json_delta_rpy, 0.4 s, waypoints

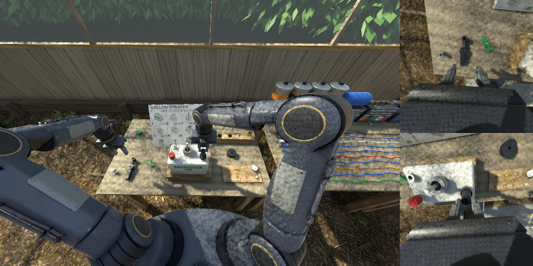R 422 -16 251, -1 0 -100, -2 -100 0, 24. L 438 422 194, 0 -1 -100, 0 -100 1, 47. Base. Head 0 49. Camera 51 2 798, 66 0 -75, 0 -100 0

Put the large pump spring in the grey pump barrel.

{"right": {"position": {"x": 4.8, "y": -77.0, "z": 14.2}, "rotation": {"roll": 0.4, "pitch": 0.1, "yaw": 0.6}}, "left": {"position": {"x": -11.2, "y": 61.4, "z": -68.9}, "rotation": {"roll": 0.3, "pitch": -0.2, "yaw": -0.5}, "grip": 0.37}, "base": {"forward": 0.0, "left": -0.1, "turn_left": 0.0}}
